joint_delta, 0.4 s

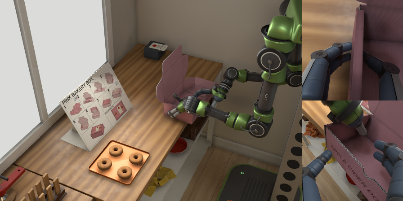R joints -22 -19 113 51 -68 23, 434 44 87, 72 53 -44, 68 -65 34, 80, tips 0 -49 146, 12 48 147, -12 48 147. L joints -3 -6 100 47 -62 63, 565 127 31, 67 -4 -74, -6 -100 0, 4, tips 0 14 143, 12 -8 145, -12 -8 146. Torso joints 627. Base. Camera -68 1695 1414, 34 -71 -61, -90 -44 0

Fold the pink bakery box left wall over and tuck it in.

R496502499497502503500t500500500i500500500m500500500 L503498494511506483496t500488495i500512494m500511495 B500498500
